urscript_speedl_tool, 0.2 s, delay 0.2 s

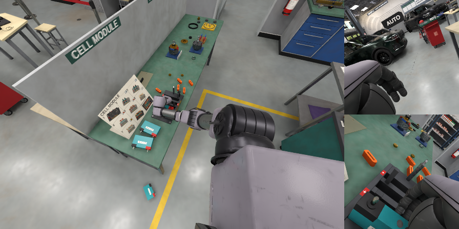R -60 877 616, 0 100 0, 38 0 93, 26, tips 14 25 124, 22 66 126, 5 66 125, -12 43 55, -28 40 51. L -121 730 -325, -27 94 19, 95 29 -9, 42, tips 15 -18 124, 23 -75 125, 5 -75 125, -13 -76 122, -34 -76 109. Base. Camera 1779, 0 86 52, 100 0 0

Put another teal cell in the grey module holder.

speedl(in_tool([0.012, -0.026, -0.185, -0.16, 0.11, -0.14]), a=5) # right
rq_move(169) # right
set_thumb([0.005, 0.003, -0.001]) # right
set_index([0.001, 0.007, 0.000]) # right
set_middle([0.000, 0.010, 0.000]) # right
set_ring([-0.001, -0.008, 0.022]) # right
set_little([0.000, -0.004, 0.019]) # right
speedl(in_tool([0.000, 0.000, 0.000, 0.00, 0.00, 0.00]), a=5) # left
rq_move(143) # left
set_thumb([0.000, 0.000, 0.000]) # left
set_index([0.000, 0.000, 0.000]) # left
set_middle([0.000, 0.000, 0.000]) # left
set_ring([0.000, 0.000, 0.000]) # left
set_little([0.000, 0.000, 0.000]) # left
set_base([0.000, 0.000, 0.00])
